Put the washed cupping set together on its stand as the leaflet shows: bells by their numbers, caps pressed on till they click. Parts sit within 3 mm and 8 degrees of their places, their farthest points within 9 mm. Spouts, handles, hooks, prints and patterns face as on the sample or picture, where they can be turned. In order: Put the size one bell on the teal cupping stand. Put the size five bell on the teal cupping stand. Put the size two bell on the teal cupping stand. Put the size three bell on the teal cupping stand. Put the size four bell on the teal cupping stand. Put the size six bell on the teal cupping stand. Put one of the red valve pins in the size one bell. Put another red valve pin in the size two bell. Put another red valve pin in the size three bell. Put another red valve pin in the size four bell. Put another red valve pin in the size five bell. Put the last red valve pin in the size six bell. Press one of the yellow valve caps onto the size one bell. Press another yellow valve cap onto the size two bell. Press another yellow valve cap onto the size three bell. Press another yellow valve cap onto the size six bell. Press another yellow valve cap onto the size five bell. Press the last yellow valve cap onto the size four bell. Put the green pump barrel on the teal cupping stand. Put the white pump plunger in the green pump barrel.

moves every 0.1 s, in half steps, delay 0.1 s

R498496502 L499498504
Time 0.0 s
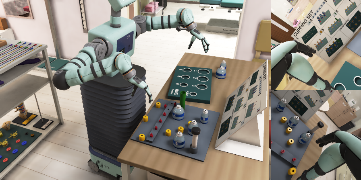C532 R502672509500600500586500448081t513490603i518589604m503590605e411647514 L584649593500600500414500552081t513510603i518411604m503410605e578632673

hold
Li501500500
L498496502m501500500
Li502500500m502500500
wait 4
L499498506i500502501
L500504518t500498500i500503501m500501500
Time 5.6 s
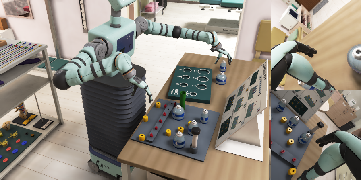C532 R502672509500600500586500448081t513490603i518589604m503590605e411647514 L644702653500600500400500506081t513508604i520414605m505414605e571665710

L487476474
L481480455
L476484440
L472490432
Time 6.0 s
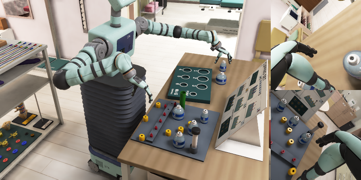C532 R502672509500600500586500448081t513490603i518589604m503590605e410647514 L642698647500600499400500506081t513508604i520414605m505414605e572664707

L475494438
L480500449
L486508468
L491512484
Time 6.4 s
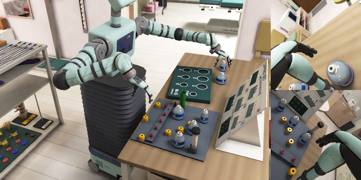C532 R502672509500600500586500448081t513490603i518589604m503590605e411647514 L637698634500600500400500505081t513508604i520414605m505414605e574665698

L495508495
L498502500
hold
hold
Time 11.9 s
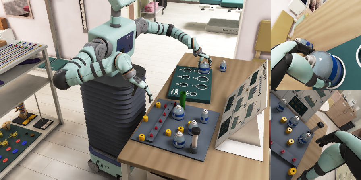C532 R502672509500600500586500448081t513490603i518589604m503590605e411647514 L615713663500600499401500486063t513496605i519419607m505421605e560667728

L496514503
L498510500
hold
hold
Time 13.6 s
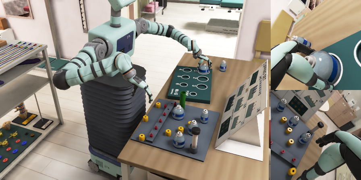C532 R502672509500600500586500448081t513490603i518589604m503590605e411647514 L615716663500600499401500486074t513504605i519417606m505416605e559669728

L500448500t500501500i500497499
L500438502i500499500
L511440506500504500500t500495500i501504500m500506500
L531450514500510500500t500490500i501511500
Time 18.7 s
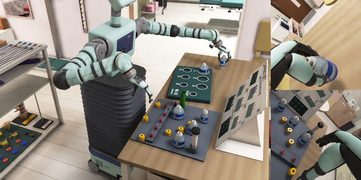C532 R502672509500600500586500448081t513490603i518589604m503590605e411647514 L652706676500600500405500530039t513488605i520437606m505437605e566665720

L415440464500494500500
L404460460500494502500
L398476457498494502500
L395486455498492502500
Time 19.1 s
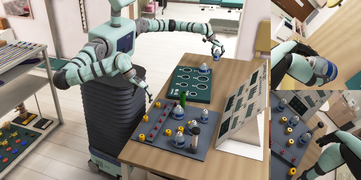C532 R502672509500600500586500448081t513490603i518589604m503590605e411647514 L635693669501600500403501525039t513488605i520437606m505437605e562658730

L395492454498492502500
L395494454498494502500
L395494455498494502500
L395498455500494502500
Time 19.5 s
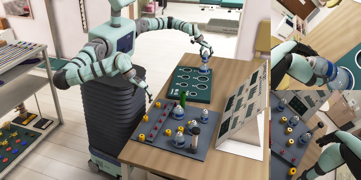C532 R502672509500600500586500448081t513490603i518589604m503590605e411647514 L613691659501600499402501520039t513488605i520437606m505437605e560654733

L397508455500494502500
L404522458498494502500
L420540465498494502500
L438552474498494502500
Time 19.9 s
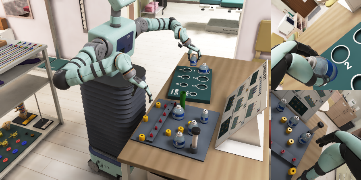C532 R502672509500600500586500448081t513490603i518589604m503590605e411647514 L591694649501600499401501515039t513488605i520437606m505437605e564656728

L460554483
L476552492
L487540498
L494526501500498500500
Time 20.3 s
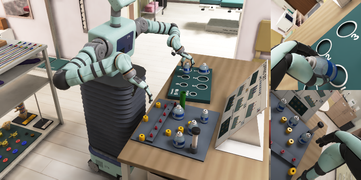C532 R502672509500600500586500448081t513490603i518589604m503590605e411647514 L581706645500600499401500512039t513488605i520437606m505437605e564665724

L498514500
hold
hold
hold
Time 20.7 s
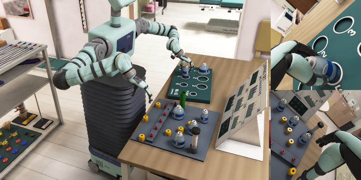C532 R502672509500600500586500448081t513490603i518589604m503590605e411647514 L581710645500600499401500511039t513488605i520437606m505437605e563668723

L498504502498500500500
L499514504496500501500
L498514502
L498512502
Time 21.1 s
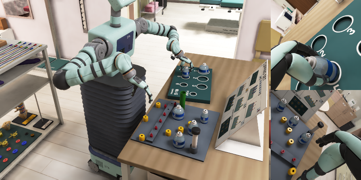C532 R502672509500600500586500448081t513490603i518589604m503590605e411647514 L581712645500600497401500511039t513488605i520437606m505437605e562669724

L498512502
L498510500
L498510500
L500510502
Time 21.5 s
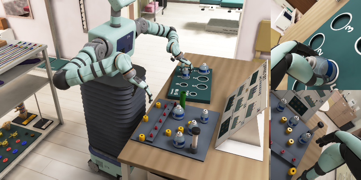C532 R502672509500600500586500448081t513490603i518589604m503590605e411647514 L581715645500600497401500511039t513488605i520437606m505437605e561671724

L500506502
L498500502
hold
hold
Lt500489498i500505499m500505499
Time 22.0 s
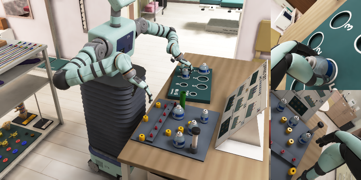C532 R502672509500600500586500448081t513490603i518589604m503590605e411647514 L581716645500600497401500511039t513488605i520437606m505437605e561672724

Lt500496500i500502500m500502500
Lt500501500i500499500m500499500
Lt500501500m500499500
Lt500501500i500498500m500498500
Lt500502500i500497500m500498500
Lt500505500i500493500m500494500
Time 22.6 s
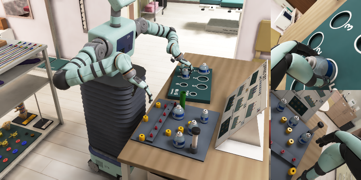C532 R502672509500600500586500448081t513490603i518589604m503590605e411647514 L581716645500600497401500511043t513490605i520435606m505435605e561672724

Lt500506500i500492500m500493500
Lt500503500m500494500
hold
L498494500
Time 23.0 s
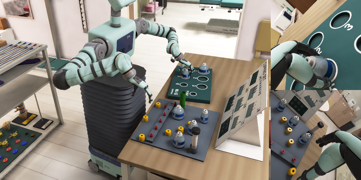C532 R502672509500600500586500448081t513490603i518589604m503590605e411647514 L581716645500600497401500511055t512495605i520427606m505428605e561672724

L498478500
L498460502
L500438502500502500500
L500418502500504502500t500503500i500497500m500497500
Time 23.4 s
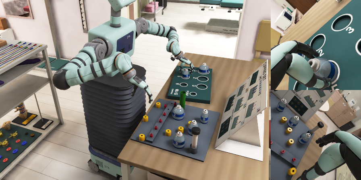C532 R502672509500600500586500448081t513490603i518589604m503590605e411647514 L581712645500600497401500511056t512495605i520426606m505427605e562670724

L501404504503514505500t500507500i500493500m500493500
L503400505506526509500
L509400513506532511500
L514402520506534511500m500498500e492438524
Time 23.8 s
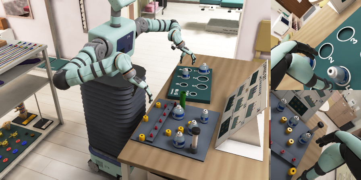C532 R502672509500600500586500448081t513490603i518589604m503590605e411647514 L581693646496600500402496522067t512500605i520420606m505421605e565656726

L522408530506534511500
L530418539506532511500
L536428546506530511500
L536438550506530509500e482476520
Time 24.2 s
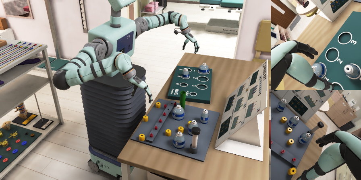C532 R502672509500600500586500448081t513490603i518589604m503590605e411647514 L586673652488599506412487545070t512502605i520419606m505419605e562643732

L531452545504524507500
L526468538503518505500
L518486527503510504500
L509500516502504500500
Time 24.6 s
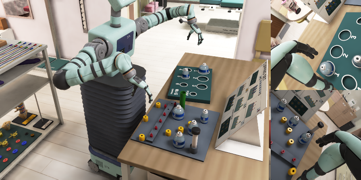C532 R502672509500600500586500448081t513490603i518589604m503590605e411647514 L593663661484598512423480560070t512502605i520419606m505419605e558638736

L504504507
hold
hold
hold
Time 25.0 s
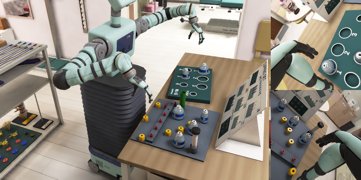C532 R502672509500600500586500448081t513490603i518589604m503590605e411647514 L595663663484598513424480561070t512502605i520419606m505419605e558638737

B500497498
B500489491
B500477482
B500465473
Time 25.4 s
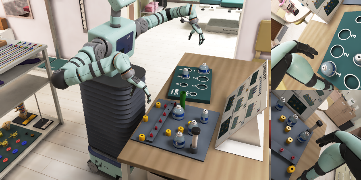C532 R499671507499600500585500447081t513490603i518589604m503590605e408647513 L594664659484598513425480563070t512502605i520419606m505419605e558638734

R489504488 L489490488502500500500 B500455465
B499447458
B498441453
B498437450
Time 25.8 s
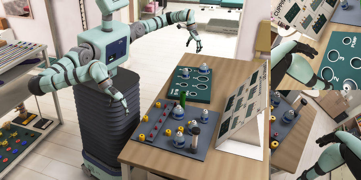C532 R471672484500600500578500437081t513490603i518589604m503590605e385648503 L583663625485598515432479571070t512502605i520419606m505419605e557638708

B498436449
B498437450
B499440453
B499446457
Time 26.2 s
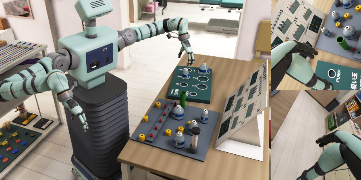C532 R431672462500600500568500426081t513490603i518589604m503590605e349647493 L563663583488598517444479580070t512502605i520419606m505419605e549638670

B499454463
B499464471
B500476481
B500488490
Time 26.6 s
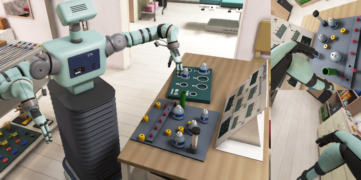C532 R401672449500600501560500420081t513490603i518589604m503590605e321647490 L545663557490598519452479585070t512502605i520419606m505419605e540638642

hold
hold
hold
hold
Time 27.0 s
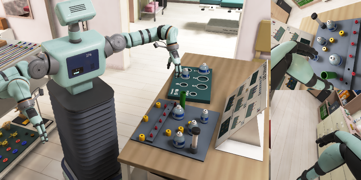C532 R400672450500600500559500419081t513490603i518589604m503590605e317647489 L545663555490598518453479586070t512502605i520419606m505419605e539638638

hold
hold
hold
hold
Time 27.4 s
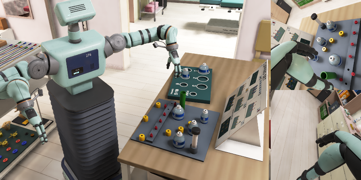C532 R399672449500600500559500419081t513490603i518589604m503590605e317647489 L544663555490598518453479586070t512502605i520419606m505419605e539638638

hold
L502492500
L503488493
L507502484498496498500
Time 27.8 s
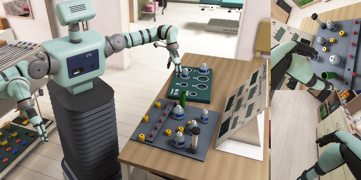C532 R400672449500600500559500419081t513490603i518589604m503590605e317647489 L545662555490598518453479586070t512502605i520419606m505419605e539638637

L514520477497490496500t500503500i500497500m500497500
L522540467495484495500
L525554460490478492500
L525566462488474490500
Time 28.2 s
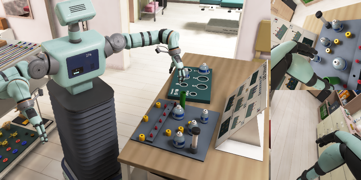C532 R400672449500600500559500419081t513490603i518589604m503590605e317647489 L549669548491599515445483582075t512505605i520416606m506417605e541643633

L522572467488472490500e501560473
L513580475490472490500e497566482
L507586484490472490500e491566494
L503578493490476492500
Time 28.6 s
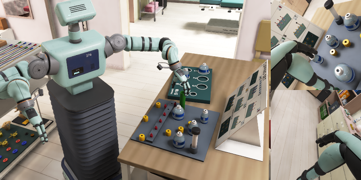C532 R400672449500600500559500419081t513490603i518589604m503590605e317647489 L553686541496600506428493569076t512505605i520416606m506417605e541655628

L500564500493480493500
L500546502495486495500
L498530502497494496500
L498514500498498498500
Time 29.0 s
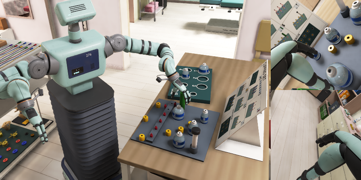C532 R400672449500600500559500419081t513490603i518589604m503590605e317647489 L554699540499600500420499560076t512505605i520416606m506417605e539664628

hold
hold
hold
L498514502
L498532502
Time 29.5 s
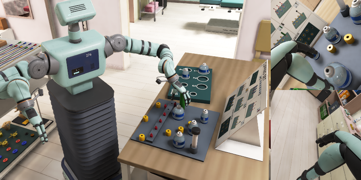C532 R400672449500600500559500419081t513490603i518589604m503590605e317647489 L554700540500600500419500559076t512505605i520416606m506417605e538666628

L498544502
L498550502
L498544502
L498538502
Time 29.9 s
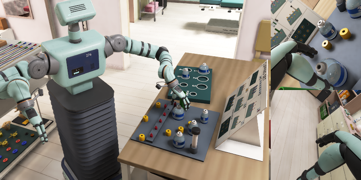C532 R400672449500600500559500419081t513490603i518589604m503590605e317647489 L554710540500600500419500559076t512505605i520416606m506417605e536671629

L500528502
L498520502
L498510502
hold
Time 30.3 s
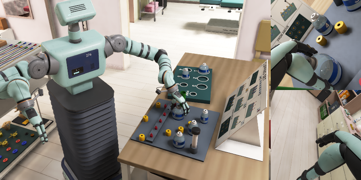C532 R400672449500600500559500419081t513490603i518589604m503590605e317647489 L553717540500600500420500559076t512505605i520416606m506417605e535675629

hold
Lt500498500i500502500m500503500
Lt500495500i500504500m500505500
Lm500505500
Lt500496500i500503500m500505500
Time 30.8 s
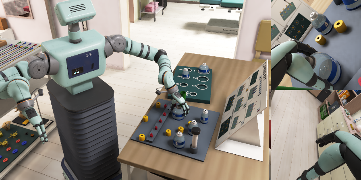C532 R400672449500600500559500419081t513490603i518589604m503590605e317647489 L553718540500600500420500559071t512503605i520419606m505419605e534675629

Lt500496500i500503500m500505500
Lt500496500i500503500m500505500
Lt500496500i500503500m500505500
Lt500496500i500503500m500505500
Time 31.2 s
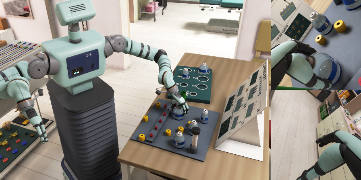C532 R400672449500600500559500419081t513490603i518589604m503590605e317647489 L553718540500600500420500559061t513498605i520423606m505425605e534675629

Lt500501500i500503500m500499500
Li500503500m500499500
Li500498500m500501500
Lt500493500i499500500m500504500
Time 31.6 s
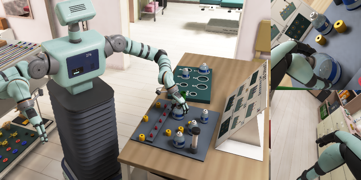C532 R400672449500600500559500419081t513490603i518589604m503590605e317647489 L554718540500600500420500559060t513498605i520426606m505426605e534675629

Lt500488500i499504500m500506499
Lt501485500i500506500m500507499
Li500506500m500508499
Lt501486500i500506500m500509499
Lt500486499
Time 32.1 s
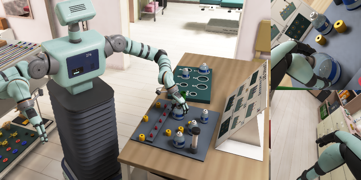C532 R400672449500600500559500419081t513490603i518589604m503590605e317647489 L554718540500600500420500559056t513496605i520426606m505427605e534675629

hold
hold
Le493518495
Le478546492
Le467564488
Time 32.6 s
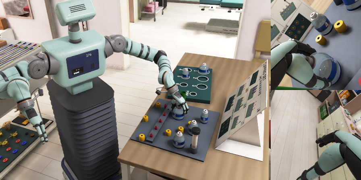C532 R400672449500600500559500419081t513490603i518589604m503590605e317647489 L554717540500600500420500559056t513496604i520426606m505427605e534676629

Le460568483
Le462560481
hold
hold
